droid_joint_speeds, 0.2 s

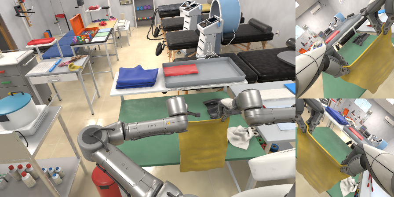R joints 76 47 -55 132 55 -97 80, 582 -51 356, 8 2 -100, 97 21 9, 0, tips 17 43 135, 25 54 136, 2 52 136, -11 49 131. L joints 87 72 -73 135 61 -68 73, 591 145 356, 9 -3 -100, -95 30 -9, 0, tips 17 -43 135, 27 -54 136, 5 -54 136, -11 -51 132. Torso joints 702. Base. Camera -134 304 1028, 82 1 -57, -6 -99 -10

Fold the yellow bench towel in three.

[-0.06, -0.05, -0.08, -0.31, -0.21, 0.19, -0.18, 1.00, 0.000, 0.000, 0.000, 0.000, 0.000, 0.000, 0.000, 0.000, 0.000, 0.000, 0.000, 0.000, -0.08, -0.14, -0.03, -0.32, -0.08, 0.10, -0.13, 1.00, 0.000, 0.000, 0.000, 0.000, 0.000, 0.000, 0.000, 0.000, 0.000, 0.000, 0.000, 0.000, 0.000, 0.000, 0.000, 0.00]
